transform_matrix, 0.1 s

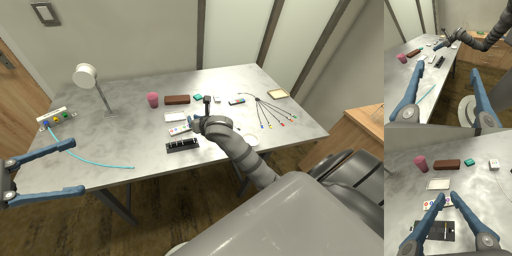R 542 -311 92, 82 -10 -57, -15 -99 -4, 14. L 412 110 256, 3 -95 -30, -99 2 -16, 124. Camera 88 -40 625, 57 -34 -75, -51 -86 0
right matrix: 0.556 -0.154 0.817 0.542 -0.123 -0.987 -0.102 -0.311 0.822 -0.044 -0.568 0.092; gripper: 0.014
left matrix: -0.154 -0.988 0.028 0.412 -0.305 0.021 -0.952 0.110 0.940 -0.155 -0.304 0.256; gripper: 0.124

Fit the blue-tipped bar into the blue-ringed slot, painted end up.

right matrix: 0.598 -0.129 0.791 0.554 -0.082 -0.992 -0.100 -0.289 0.797 -0.005 -0.604 0.074
left matrix: -0.154 -0.988 0.028 0.412 -0.303 0.020 -0.953 0.110 0.940 -0.155 -0.303 0.256
